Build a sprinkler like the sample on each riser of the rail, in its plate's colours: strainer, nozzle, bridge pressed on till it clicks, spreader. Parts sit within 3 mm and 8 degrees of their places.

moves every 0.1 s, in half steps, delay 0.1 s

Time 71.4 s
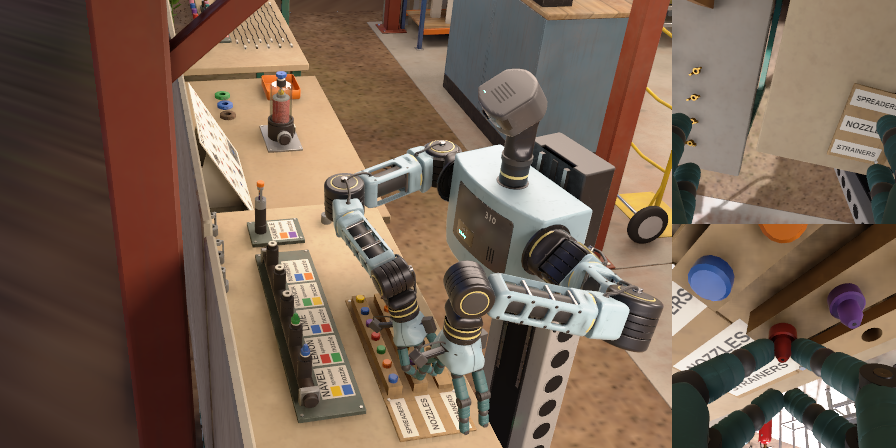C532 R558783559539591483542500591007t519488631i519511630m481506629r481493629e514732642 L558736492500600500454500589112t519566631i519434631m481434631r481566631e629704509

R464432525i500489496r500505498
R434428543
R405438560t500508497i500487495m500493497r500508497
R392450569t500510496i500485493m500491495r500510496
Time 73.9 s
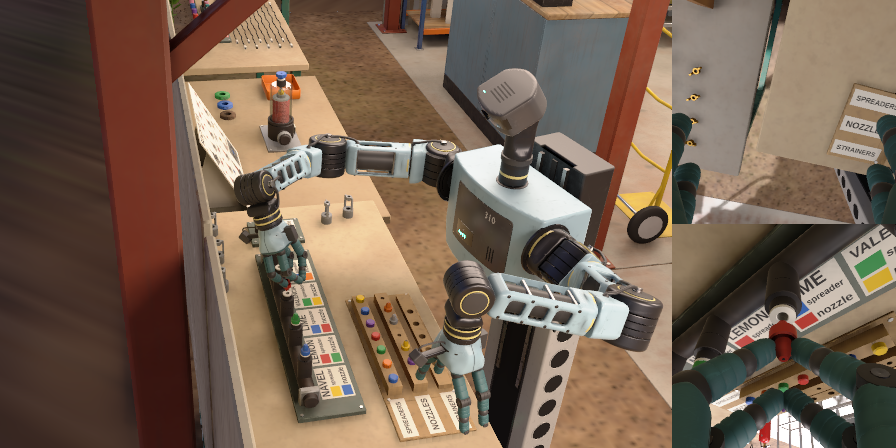C532 R487760602539591482542500591006t519488631i519511631m481506629r481493629e503724677 L558736492500600500454500589112t519566631i519434631m481434631r481566631e629704509

R504514503m500497498r500503498
R502516504
R501516502
Ri500490495m500496498r500505498
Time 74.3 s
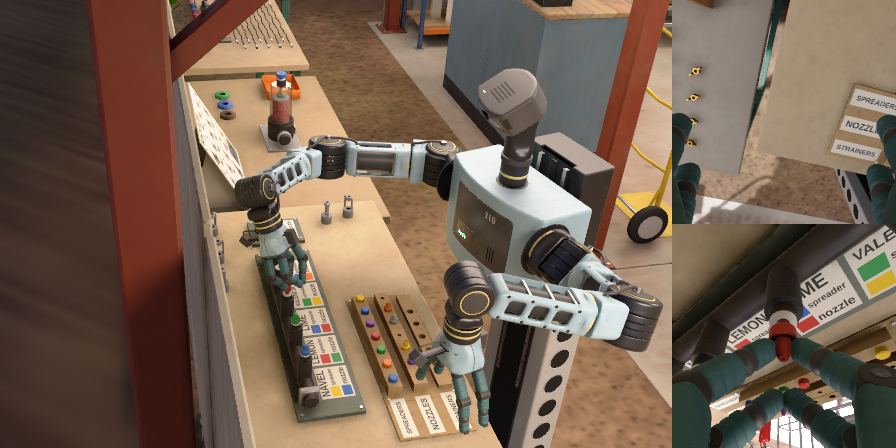C532 R487763602539591483542500591006t519488631i519511631m481506629r481493629e503725678 L558736492500600500454500589112t519566631i519434631m481434631r481566631e629704509

Rt500507497i500489495m500495498
Ri500488495m500494498r500506498
R502500504
hold
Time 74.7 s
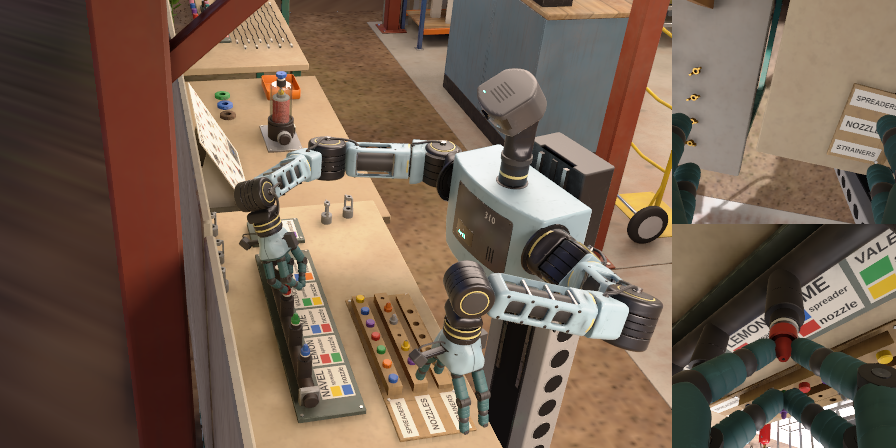C532 R487764601539591483541500591006t519489631i519511631m481506629r481493629e503726677 L558736492500600500454500589112t519566631i519434631m481434631r481566631e629704509

Rm500494497
Rt500505498i500491497m500496498r500504498
R501500502t500502499i500497499m500499499r500502499
R501502502t500499500i500501500m500501500r500499500
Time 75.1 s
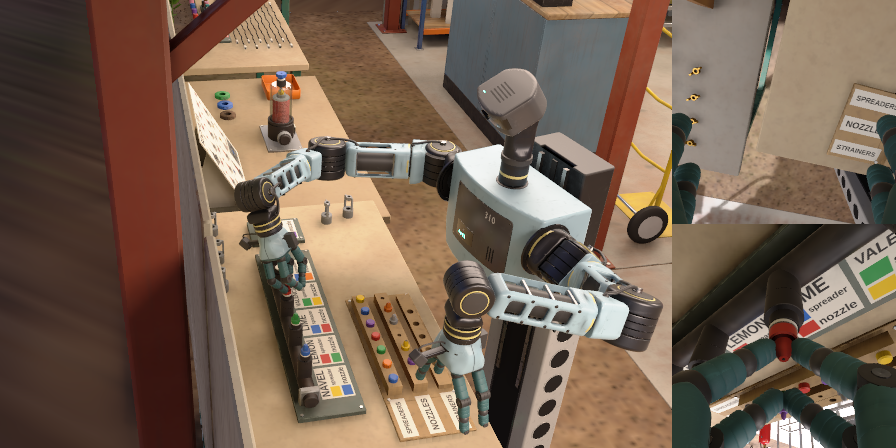C532 R487764601539591483542500591007t519489631i519511631m481506629r481493629e503726678 L558736492500600500454500589112t519566631i519434631m481434631r481566631e629704509

Rt500497500i500503500m500503500r500497500
Rt500495500i500505500m500505500r500495500
Rt500494500i500505500m500508501r500493501
R504498503t500497500m500508501r500493501
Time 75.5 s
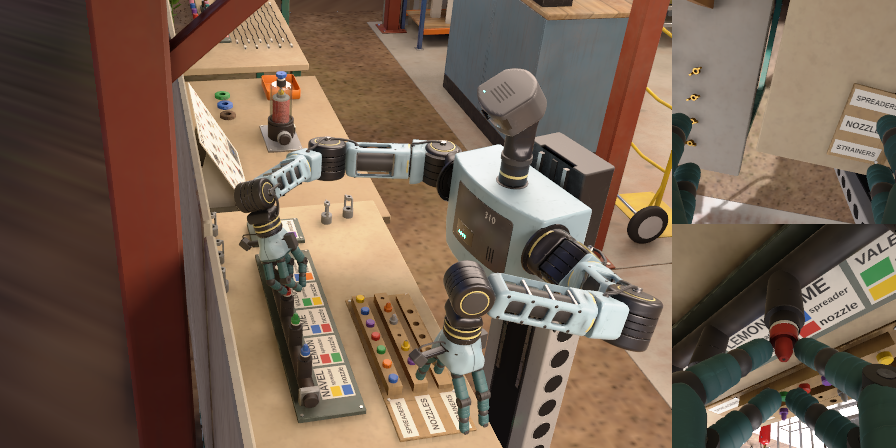C532 R487765601539591483542500591015t519484631i519515631m481510629r481489629e503726678 L558736492500600500454500589112t519566631i519434631m481434631r481566631e629704509

R509484500m500506501r500495501
R519470497
R546470490r500498501
R574482482
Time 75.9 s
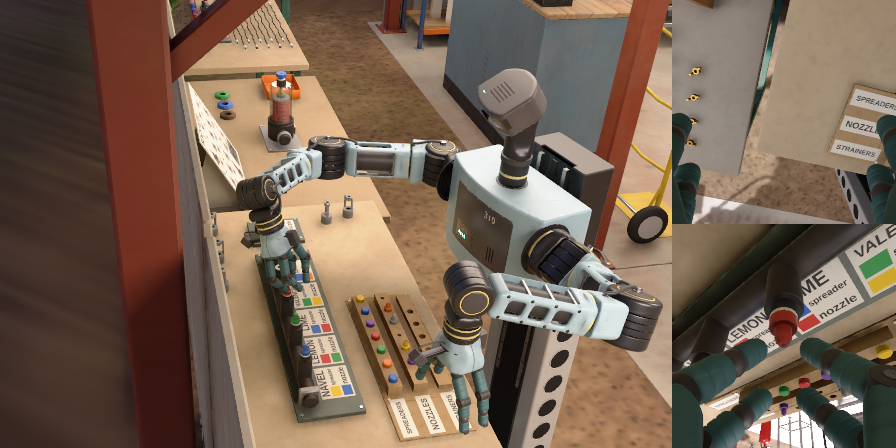C532 R488762601539591482542500591019t519482631i519518631m481516630r481484630e503725678 L558736492500600500454500589112t519566631i519434631m481434631r481566631e629704509

R601496473
R614506468
R622512466e500504496
R625516467e500502487
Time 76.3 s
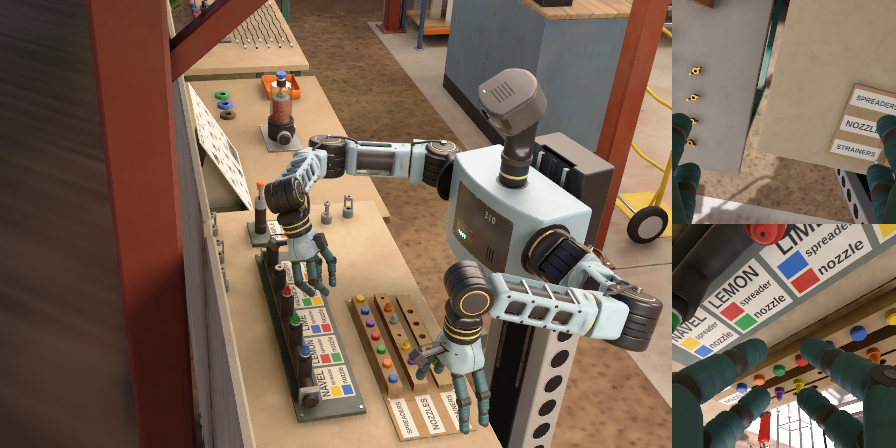C532 R505761596538591483542500591020t519482631i519518631m481517631r481483631e503725679 L558736492500600500454500589112t519566631i519434631m481434631r481566631e629704509

R625518467
R625520467m500501501
R622522466
R622524466
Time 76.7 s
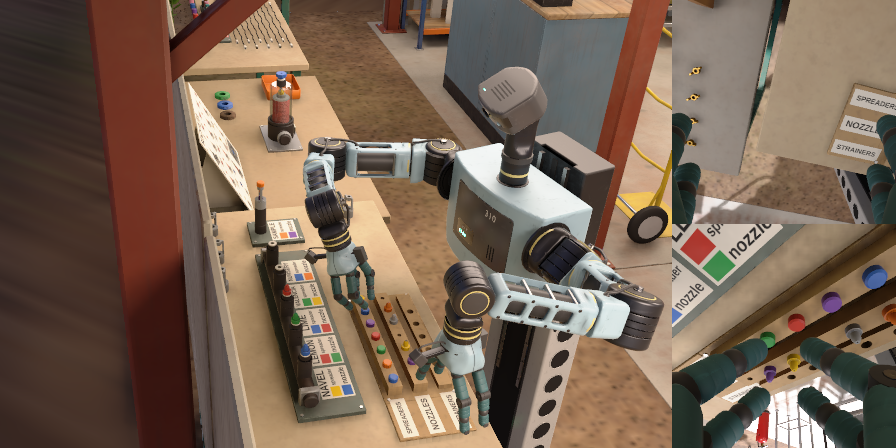C532 R526765590538591483542500591020t519482631i519518631m481517631r481483631e503725676 L558736492500600500454500589112t519566631i519434631m481434631r481566631e629703509

R619530468
R611536470
R586542476
R559546483
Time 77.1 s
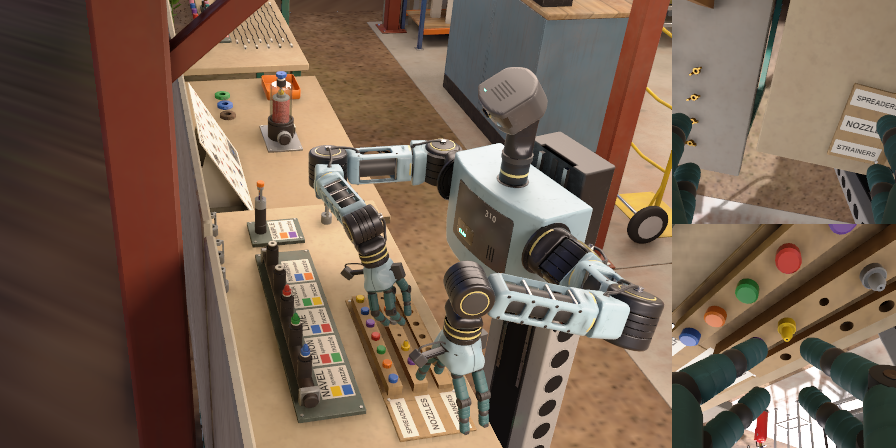C532 R545770583538591483541500591020t519482631i519518631m481518631r481483631e504727668 L558736492500600500454500589112t519566631i519434631m481434631r481566631e629703509

R530534493
hold
R504504503
hold
